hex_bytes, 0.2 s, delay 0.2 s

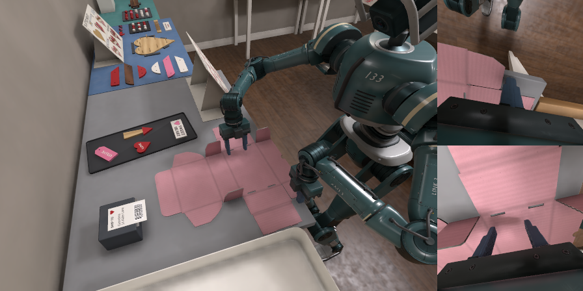R 35 727 691, 8 98 -19, 94 -1 33, 60. L 238 742 462, 1 100 -4, 32 -5 -95, 0. Base. Camera 756, -4 71 70, 100 5 0

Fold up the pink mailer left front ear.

8027FC8088008008007577FC80380B800800800FFF800800800
